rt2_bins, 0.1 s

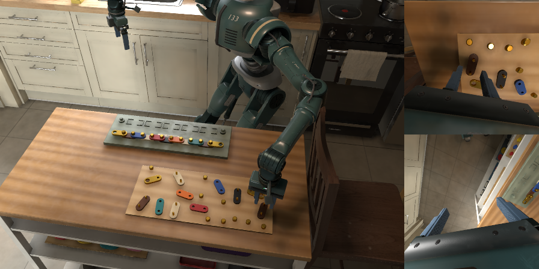R 525 -185 269, 0 0 -100, 0 100 0, 110. L 351 684 64, -1 1 -100, 65 -76 -1, 41. Base. Camera 838 1180 1043, -32 -63 -71, -89 46 0

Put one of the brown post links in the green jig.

0 128 128 128 128 128 128 0 128 128 128 128 128 128 173 128 128 128
